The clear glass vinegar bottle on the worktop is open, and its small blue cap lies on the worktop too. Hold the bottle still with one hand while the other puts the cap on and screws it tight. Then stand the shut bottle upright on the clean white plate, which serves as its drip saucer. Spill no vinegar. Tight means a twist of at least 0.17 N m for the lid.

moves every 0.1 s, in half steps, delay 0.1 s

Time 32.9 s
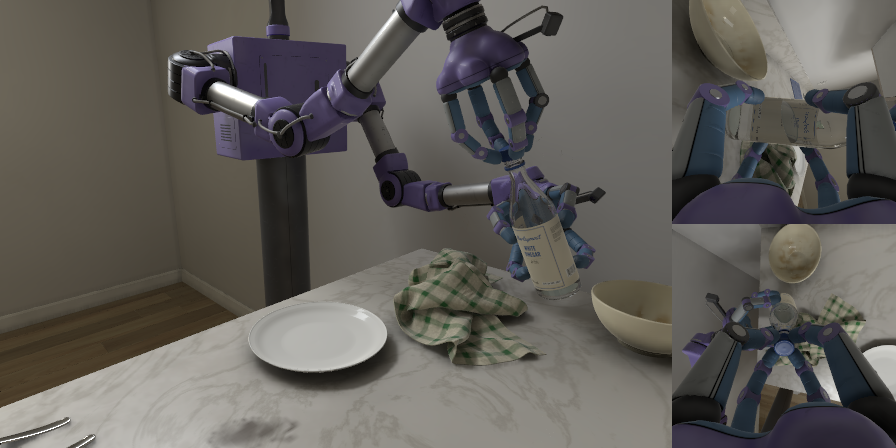C515 R565518423538592496408538498025t500478678i523500677m499522677r478499678 L583559424473518405535410473086t500553677i553503678m497448677r447493678

Lt498481494
Lt498481494
Lt498481494
Lt498481494
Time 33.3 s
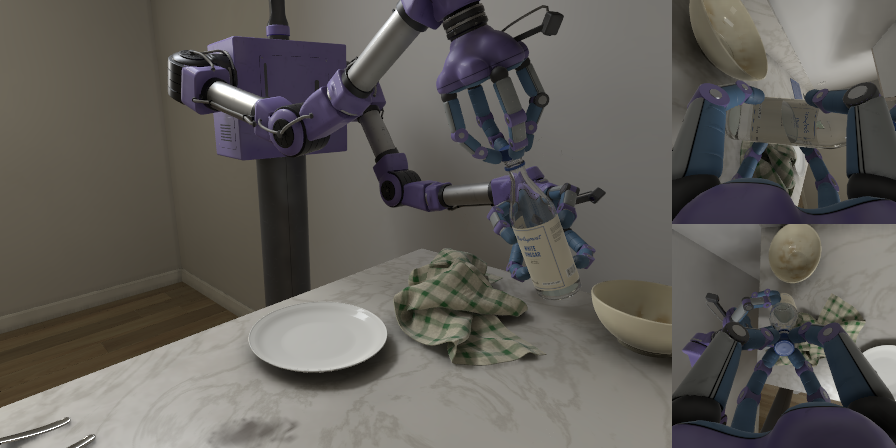C515 R565518423538592496408538498025t500478678i523500677m499522677r478499678 L583559424473518405535410473086t500553677i553503678m497448677r447493678

Lt498481494
Lt498481494
Lt498481494
Lt498481494
R500502500t499513493i482499490m502482490r519500490 Lt498481494
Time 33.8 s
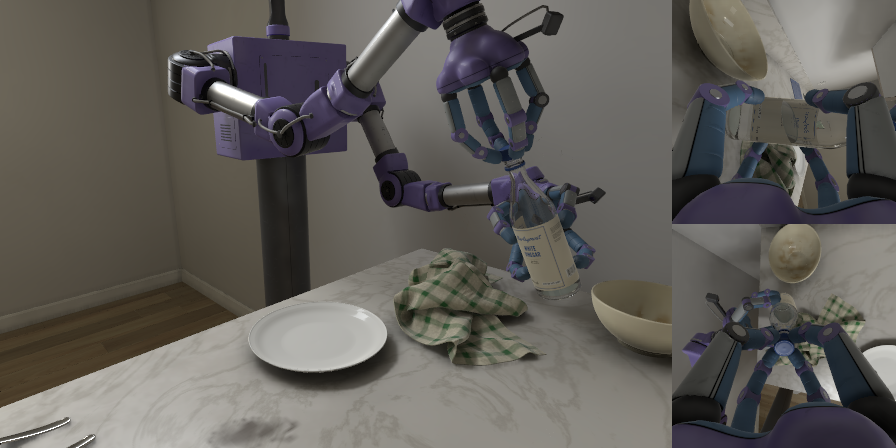C515 R565518423538592496408538498025t500478678i523500677m499522677r478499678 L583559424473518405535410473086t500553677i553503678m497448677r447493678

R500504502 Lt498481494
R500506502 Lt498481494
R502506502 Lt498481494
R502506500 Lt498481494
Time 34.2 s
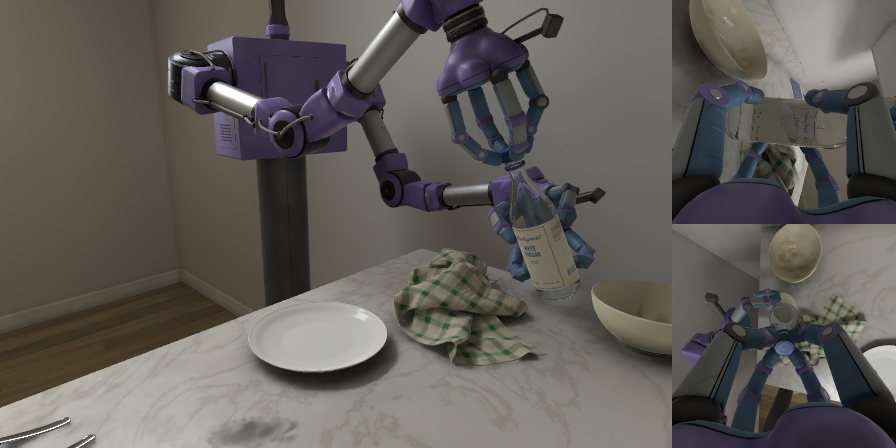C515 R565519423538592496408538498025t500478678i523499677m500522678r478500678 L583559424473518405535410473086t500553677i553503678m497448677r447493678

R502508500 Lt498481494
R502506500 Lt498481494
Lt498481494
Lt498481494
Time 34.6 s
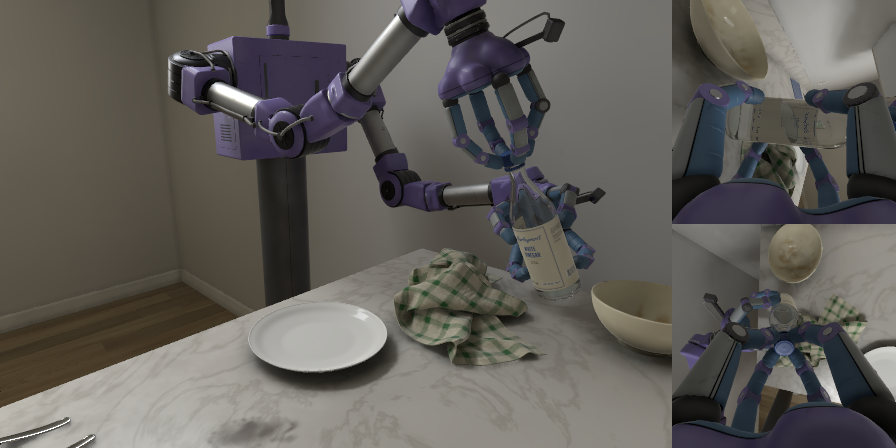C515 R565520423538592496408538498025t500478677i523499677m500522678r478500678 L583559424473518405535410473086t500553677i553503678m497447677r447493678

Lt498481494
Rt499513493i481501490m500482490r519499490 Lt498481494
R500502500502504500500t499516491i477501487m500478487r523499487 Lt498481494
R500502500510526500500t499522486i468501479m500468479r532499479 Lt498481494
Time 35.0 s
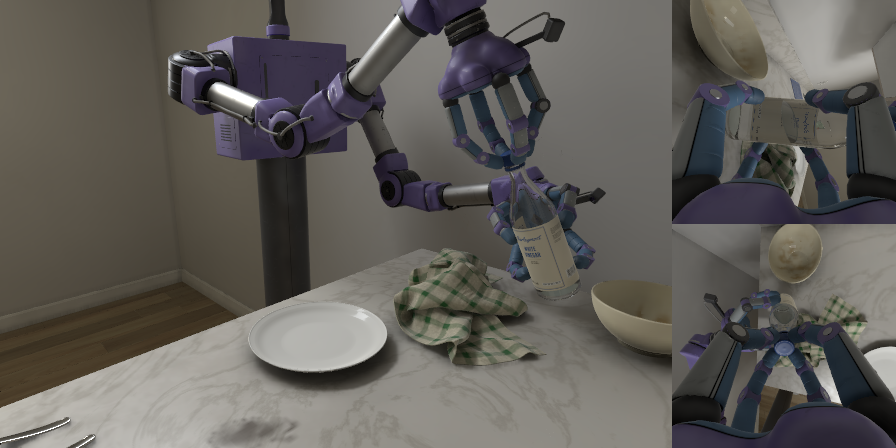C515 R566520423539592496408538498025t500478677i523499677m500522678r478500678 L583559424473518405535410473086t500553677i553503678m497447677r447493678

R500502500520550497500t499523486i467501478m500467478r533499478 Lt498481494
R500500502530572497500t499523485r533499477 Lt498481494
R500502502536584496500t499523486i467501478 Lt498481494
R500502500538590495500 Lt498481494
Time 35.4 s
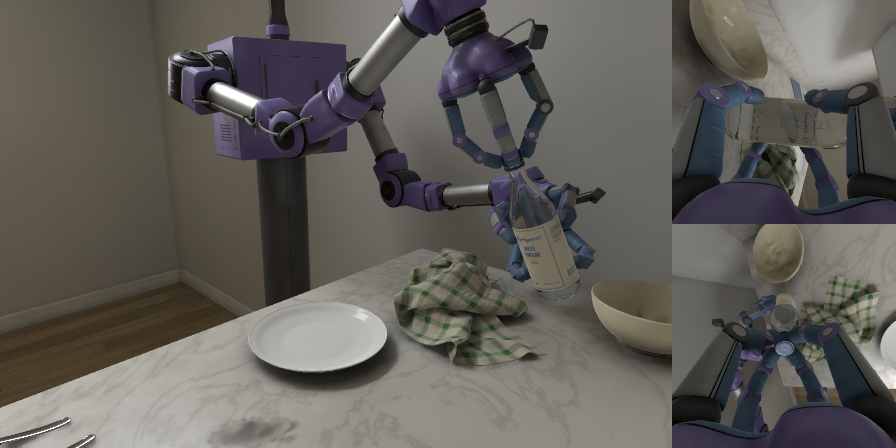C515 R566520423538592496416537540024t500479677i523499677m500522677r478500677 L583559424473518405535410473086t500553677i553503678m497447677r447493677

R500502500538592495500 Lt498481494
R500502500538592497500 Lt498481494
R500502500540592497500 Lt498481494
R500500500540592495500 Lt498481494
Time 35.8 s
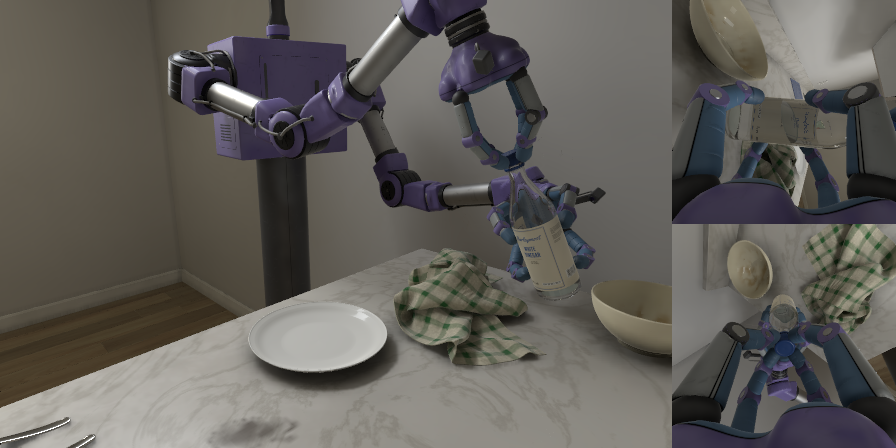C515 R566521423538592496462520590024t500479677i523499677m500522677r478500677 L583559424473518405534410473086t500553677i553503678m497447677r447493677

R500502500538592495500 Lt498481494
R500502502538592495500 Lt498481494
R500502502538592495500 Lt498481494
R500502500538592497500 Lt498481494
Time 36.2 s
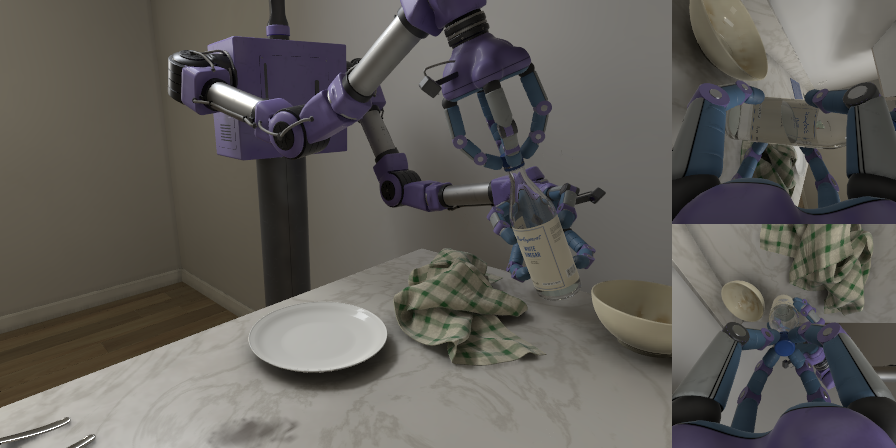C515 R566521423539592496528493596024t500479677i523499677m500522677r478500677 L583559424473518405535410473086t500553677i553503678m498447677r447493677

R500502500538592497500 Lt498481494
R500502500538592495500 Lt498481494
R500502502538592495500 Lt498481494
R500502502540592495500 Lt498481494
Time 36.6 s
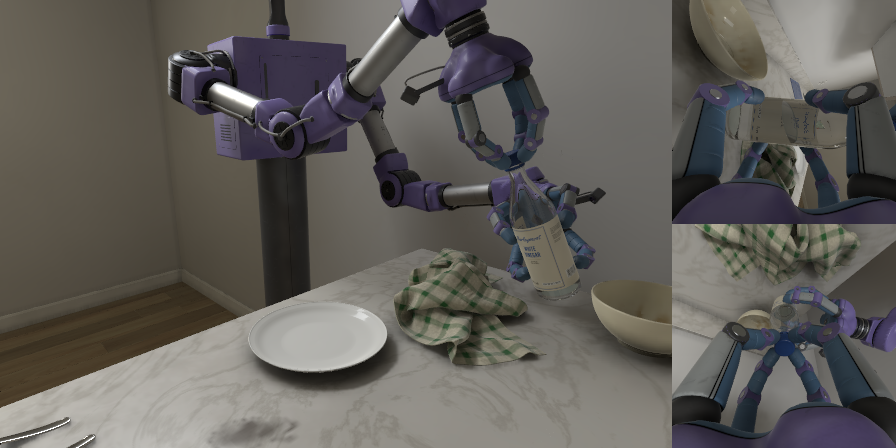C515 R566521423539592495579470553024t500479677i523499677m500522677r478500677 L583559424473518405535410473086t500553677i553503678m497447677r447493677

R502502500540592495500t499523486i467502478m500466477r533498478 Lt498481494
R500502500538592495500 Lt498481494
R500502500538592497500 Lt498481494
R500502502538590495500 Lt498481494
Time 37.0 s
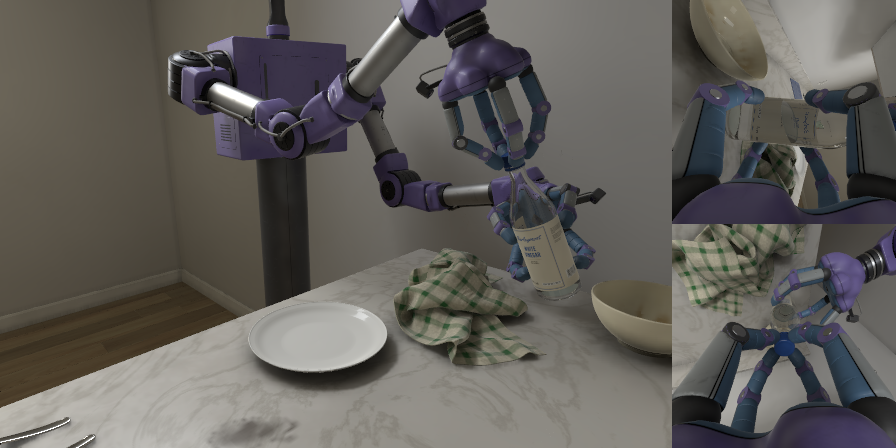C515 R566521423539592495591461483024t500479677i523500677m499522677r478500677 L583559424473518405535410473086t500553677i553503678m497447677r447493677

R500502500538590495500 Lt498481494
R500502500540592495500 Lt498481494
R502502500540592495500 Lt498481494
R500502500538592495500 Lt498481494
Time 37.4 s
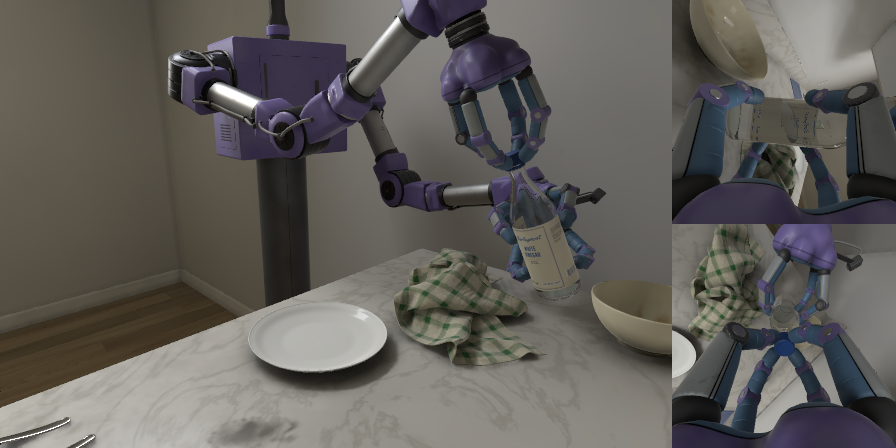C515 R566521423539592496557473422024t500479677i522500677m499522677r478500677 L583559424473518405535410473086t500553677i553503678m497447677r447493677

R500502502538592497500 Lt498481494
R500502502538592495500 Lt498481494
R500502500538592495500 Lt498481494
R500502500540592495500i466506478m496466477r532496479 Lt498481494
